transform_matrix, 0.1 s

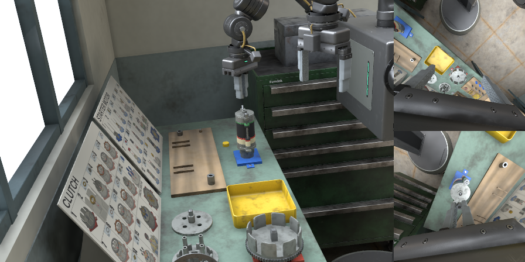R 455 -112 1021, 1 1 -100, 77 64 1, 12. L 320 271 1160, 0 0 -100, -47 88 0, 110. Base. Camera 638 1266 1490, -2 -92 -39, -99 6 -10
right matrix: -0.637 0.771 0.006 0.455 0.771 0.637 0.007 -0.112 0.002 0.009 -1.000 1.021; gripper: 0.012
left matrix: -0.882 -0.471 -0.001 0.320 -0.471 0.882 -0.003 0.271 0.003 -0.002 -1.000 1.160; gripper: 0.110
base: 0.000 0.000 0.000

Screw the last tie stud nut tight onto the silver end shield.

right matrix: -0.823 0.568 0.002 0.452 0.568 0.823 0.003 -0.134 0.000 0.004 -1.000 1.013; gripper: 0.000
left matrix: -0.882 -0.471 -0.001 0.320 -0.471 0.882 -0.002 0.271 0.002 -0.001 -1.000 1.160
